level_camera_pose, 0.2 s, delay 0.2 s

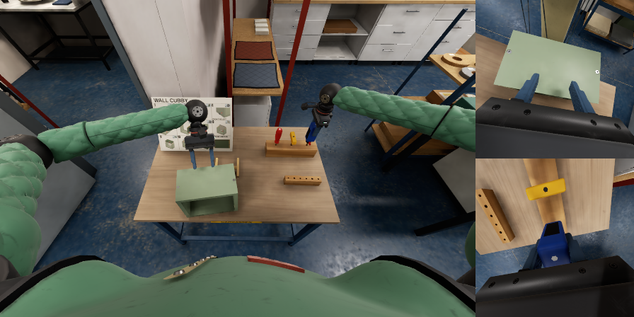R 381 671 643, 0 100 0, 1 0 100, 42. L -138 617 401, 9 76 -64, -99 0 -14, 60. Base. Head 0 54. Camera 858, 0 82 57, 100 0 0
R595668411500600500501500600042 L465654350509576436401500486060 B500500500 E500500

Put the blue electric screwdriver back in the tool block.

R595667411500600500501500600068
